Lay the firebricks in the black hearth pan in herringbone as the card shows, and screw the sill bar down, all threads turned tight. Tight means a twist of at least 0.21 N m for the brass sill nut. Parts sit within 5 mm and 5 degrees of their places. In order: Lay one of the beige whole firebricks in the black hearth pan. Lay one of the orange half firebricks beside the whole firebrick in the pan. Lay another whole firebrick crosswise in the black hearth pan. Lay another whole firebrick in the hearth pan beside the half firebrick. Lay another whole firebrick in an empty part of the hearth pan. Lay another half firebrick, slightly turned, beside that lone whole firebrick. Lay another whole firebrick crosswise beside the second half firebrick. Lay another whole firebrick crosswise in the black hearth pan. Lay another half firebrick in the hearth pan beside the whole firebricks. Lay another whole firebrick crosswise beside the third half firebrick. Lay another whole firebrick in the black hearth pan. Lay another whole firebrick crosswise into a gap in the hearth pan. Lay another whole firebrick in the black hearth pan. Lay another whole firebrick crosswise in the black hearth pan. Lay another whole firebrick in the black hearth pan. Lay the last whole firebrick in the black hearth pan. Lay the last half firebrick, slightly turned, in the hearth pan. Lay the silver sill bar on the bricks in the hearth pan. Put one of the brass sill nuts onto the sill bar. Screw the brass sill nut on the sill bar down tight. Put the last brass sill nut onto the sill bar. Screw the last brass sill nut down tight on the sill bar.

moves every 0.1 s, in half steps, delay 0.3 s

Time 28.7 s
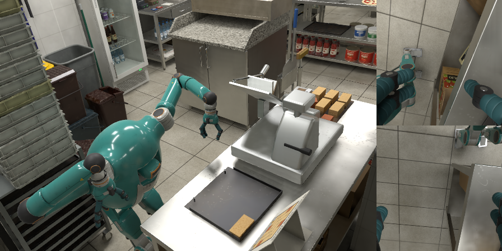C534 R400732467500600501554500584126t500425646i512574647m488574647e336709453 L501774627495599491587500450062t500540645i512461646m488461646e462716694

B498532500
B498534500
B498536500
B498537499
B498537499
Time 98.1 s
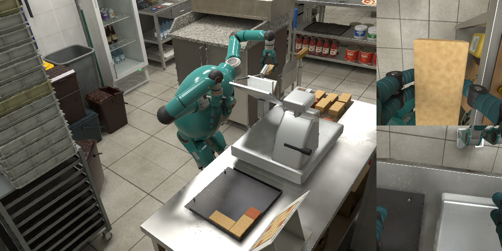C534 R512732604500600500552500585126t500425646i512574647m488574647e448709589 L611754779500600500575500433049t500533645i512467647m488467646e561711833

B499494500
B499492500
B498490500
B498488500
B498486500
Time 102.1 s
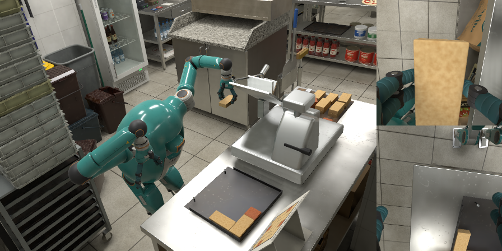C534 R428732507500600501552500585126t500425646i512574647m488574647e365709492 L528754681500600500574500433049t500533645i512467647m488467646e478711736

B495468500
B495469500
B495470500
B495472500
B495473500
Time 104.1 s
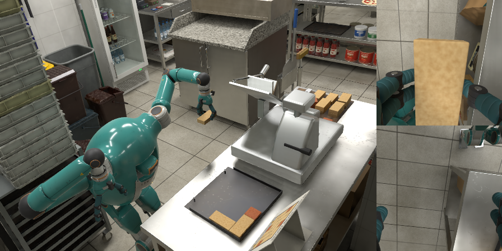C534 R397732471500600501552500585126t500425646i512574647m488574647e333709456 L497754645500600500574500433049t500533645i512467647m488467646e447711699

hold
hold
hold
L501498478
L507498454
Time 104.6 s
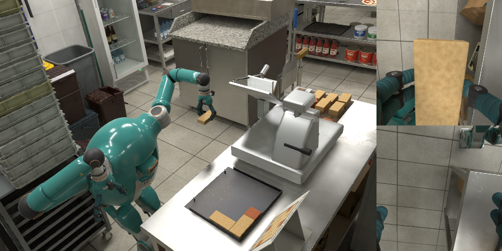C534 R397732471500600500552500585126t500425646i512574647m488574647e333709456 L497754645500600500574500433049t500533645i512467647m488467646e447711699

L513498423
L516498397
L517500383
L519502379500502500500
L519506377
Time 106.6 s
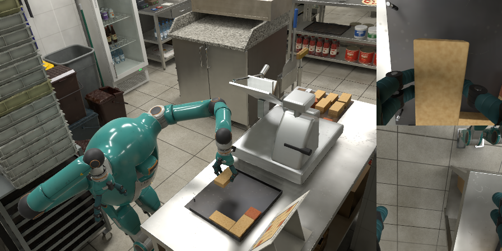C534 R397732471500600500552500585126t500425646i512574647m488574647e333709456 L513771529500600500574501432049t500533645i512467647m488467646e511719603

L511530423
L509520448
L508508474
hold
hold
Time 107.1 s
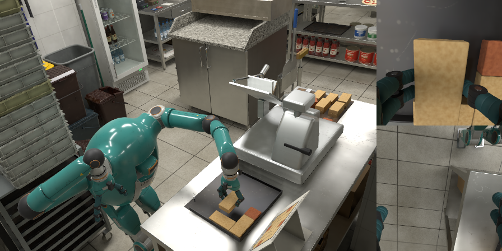C534 R396732471500600500552500585126t500425646i512574647m488574647e333709456 L516781505499600500573501432049t500533645i512467647m488467646e500725578

L500498502
hold
L502500502
L510510505
L517522509500502500500
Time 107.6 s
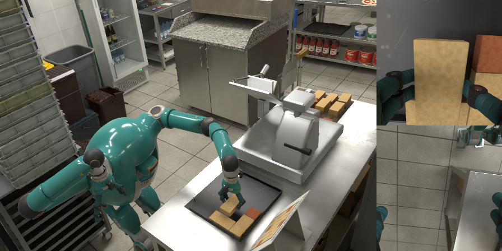C534 R397732471500600500552500585126t500425646i512574647m488574647e333709456 L516781504500600500573500432049t500533645i512467647m488467646e500725577

L513534509
L506540502
L498534496
L492524494t500481495i500516496m500516496
L494510496t500493499i500506499m500506499
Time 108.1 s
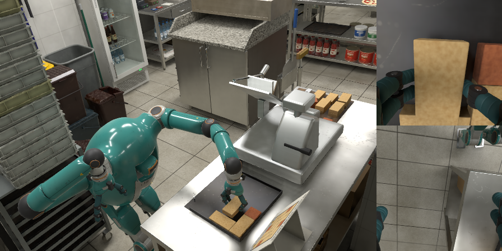C534 R397732471500600500552500585126t500425646i512574647m488574647e333709456 L519788505500600500573500431049t500533645i512467647m488467646e501729578

Lt500501500i500499500m500499500
L498500500t500502500i500498500m500498500
Lt500503500i500497500m500497500
hold
L500500500i500498500m500498500
Li500499500m500499500
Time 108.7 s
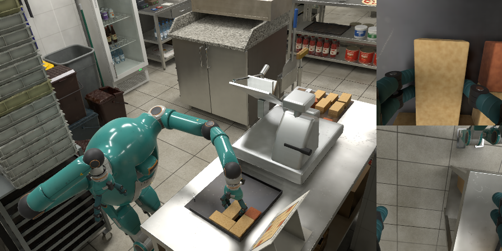C534 R396732471500600500552500585126t500425646i512574647m488574647e333709456 L518792505500600499573500431055t500536645i512464647m488464646e500731578

L500500500500500498500t500501500
L500496500494500492500
L500490502487500485500
L498486506481500481500
L498486506481498479500
L502490500483498483500
L506492492489500487500
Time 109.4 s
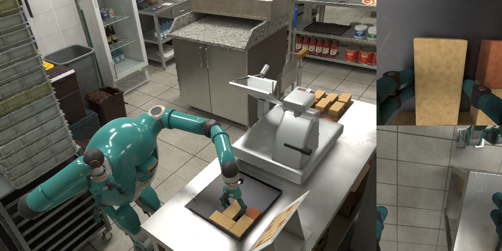C534 R396732471500600501552500585126t500425646i512574647m488574647e333709456 L518790505508599493572489431057t500538645i512463647m488463646e504729584

L513496487494500494500
L519498481
L517500483
L513500487
hold
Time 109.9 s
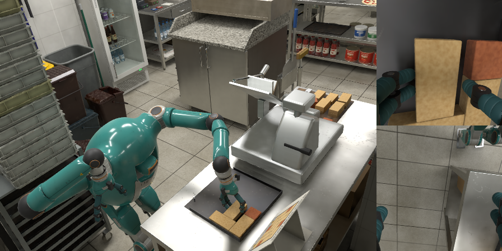C534 R396732471500600501552500585126t500425646i512574647m488574647e333709456 L520788503520596482570473434058t500538645i512463647m488463646e506728587

L502500498
hold
Li500501500m500501500
L500496500
L498482506
L493464516500498500500
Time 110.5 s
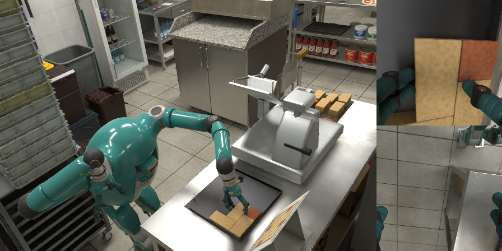C534 R396732471500600500552500585126t500425646i512574647m488574647e333709456 L522788501520596482570473434058t500538645i512463647m488463646e505728586

L493454546502490502500
L495452578504482504500t500504500i500496500m500496500
L496456600504478506500t500513500i500487500m500487500e525462584
L495460610504474506500t500521500i500479500m500479500
L493464616506474506500t500523500i500477500m500477500
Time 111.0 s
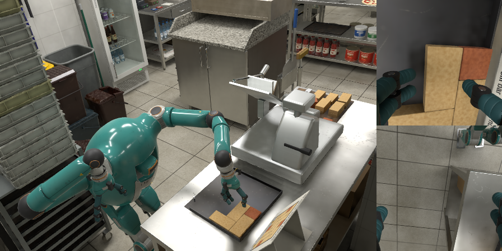C534 R396732471500600501552500585126t500425646i512574647m488574647e333709456 L521779510520597484575475439059t500538645i512463647m488463647e508722594

L491468616506474506500t500518501i500481500m500481500
L489472618504474508500t500511500i500487499m500487499
L487474619504474508500t500508500
L485478619504476508500
L483480617504476508500t500502499i500499500m500499500
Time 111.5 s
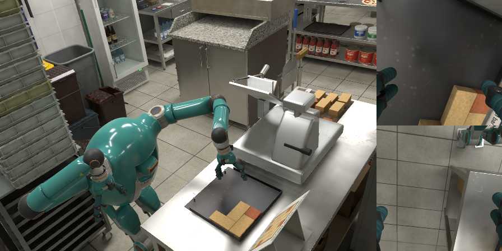C534 R396732471500600501552500585126t500425646i512574647m488574647e333709456 L519769542517598491589481458113t500565646i512435647m488435647e512715622

L481484619504476508500e472484602
L479486619504476508500e461482608
L477490621504476508500
L477492621502476508500
L475494619502478508500
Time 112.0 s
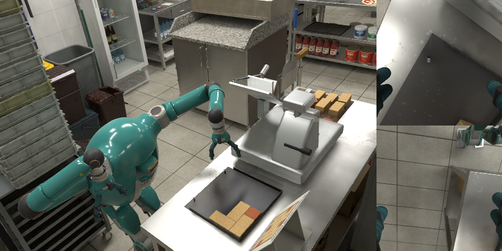C534 R396732471500600501552500585126t500425646i512574647m488574647e333709456 L514764575513599497597487480120t500569645i512432647m488432646e506710651

L473496619502478506500
L471498618502478506500
L471500616502478508500
L471504616502480508500
L469506616500480506500e382508567
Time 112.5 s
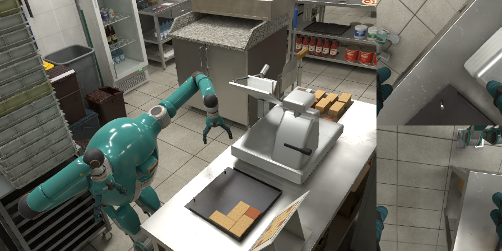C534 R396732471500600501552500585126t500425646i512574647m488574647e333709456 L506762608507600499600493501120t500569645i512432647m488432646e484709681

L467506612500480506500
L470506604500482506500
L477506581502486504500
L485504553502490502500
L492502526
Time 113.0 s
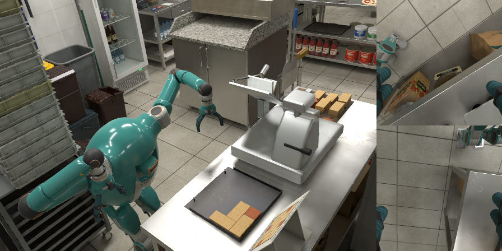C534 R396732471500600501552500585126t500425646i512574647m488574647e333709456 L498763639501600499598499520120t500569645i512432647m488432646e451711698

hold
hold
hold
hold
B500502500
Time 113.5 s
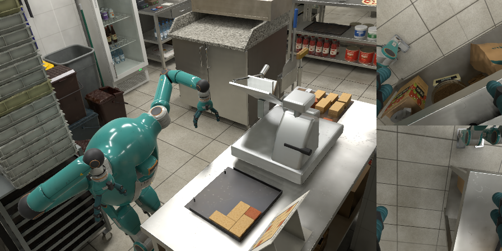C534 R396732471500600500552500585126t500425646i512574647m488574647e333709456 L496764646500600500597500524120t500569645i512432647m488432646e444711700

B501505500
L502502502 B502507500
B502509500
B502511499
B502513499
B503515500
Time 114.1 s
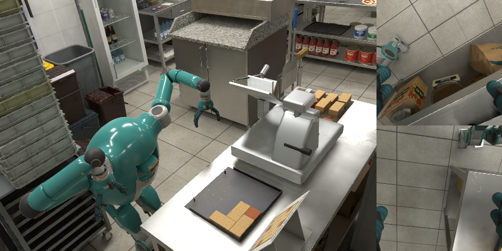C534 R398732473500600500552500585126t500425646i512574647m488574647e335709458 L497764648500600500597500524120t500569645i512432647m488432646e446711702

B503517500
B504519499
L500500500 B504521499
B504523500
B505524500
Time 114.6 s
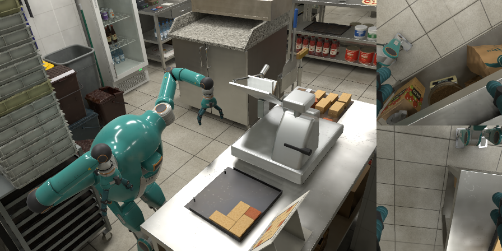C534 R403732479500600501552500585126t500425646i512574647m488574647e341709464 L503764654500600500597499524120t500569645i512432647m488432646e452711708

B505526499
B505528499
B506530499
B506531499
B506532499
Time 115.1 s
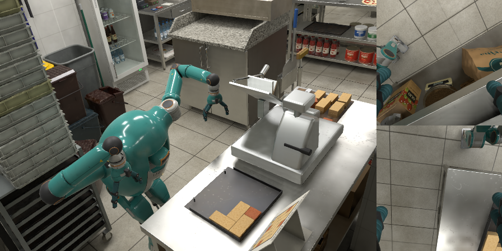C534 R412732489500600501553500585126t500425646i512574647m488574647e350709475 L512764663500600500597499524120t500569645i512432647m488432646e462711719

B506533499
B507535499
B507536499
B507537499
B507537499
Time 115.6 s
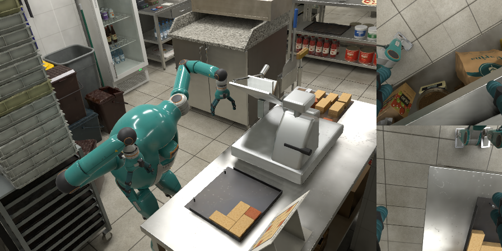C534 R424732502500600501553500585126t500425646i512574647m488574647e362709489 L525764676501600500597499523120t500569645i512432647m488432646e475711732

B507538499
B507538499
B508539499
B508540499
B508540498
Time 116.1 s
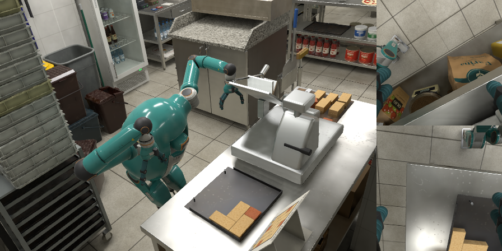C534 R438732518500600501553500585126t500425646i512574647m488574647e376709505 L539764691501600500597499523120t500569645i512432647m488432646e489711747

B508540498
B507539499
B507539499
B508539499
B508539499
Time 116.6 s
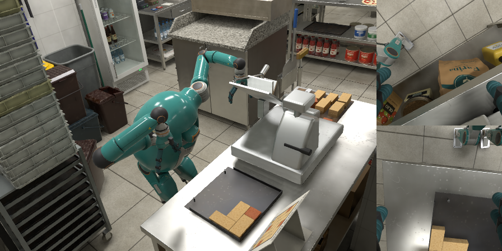C534 R453732534500600500554500584126t500425646i512574647m488574647e390709521 L555764707500600500597499523120t500569645i512432647m488432646e505711764

B507539499
B507538499
B507537499
B507536499
B507535499
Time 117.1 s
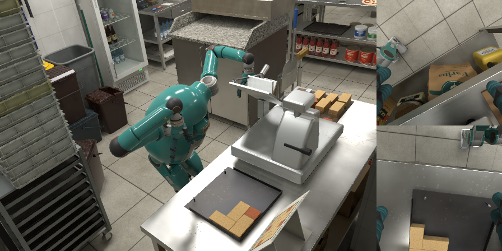C534 R467732550500600501554500584126t500425646i512574647m488574647e405709538 L570764723500600500598500522120t500569645i512432647m488432646e521711779

B507533499
B506532499
B506531499
B506530499
B505529499
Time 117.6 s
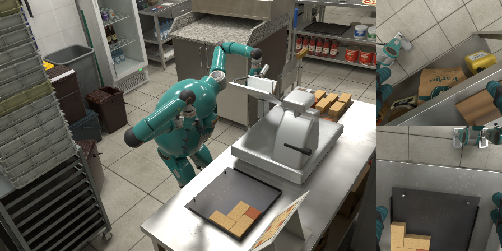C534 R481732565500600500554500584126t500425646i512574647m488574647e418709552 L584764737500600500598500522120t500569645i512432647m488432646e535711793

B505527499
B505525499
B504523500
B504521500
B504520499
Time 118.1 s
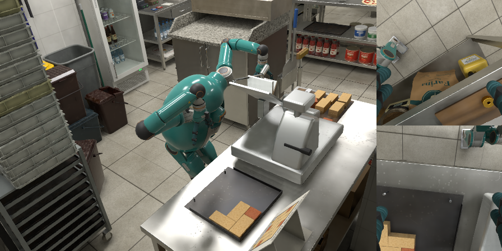C534 R491732576500600500555500584126t500425646i512574647m488574647e428709564 L595764748500600500598500521120t500569645i512432647m488432646e546711804

B503518499
B503515500
B503513500
B502511499
B502509499
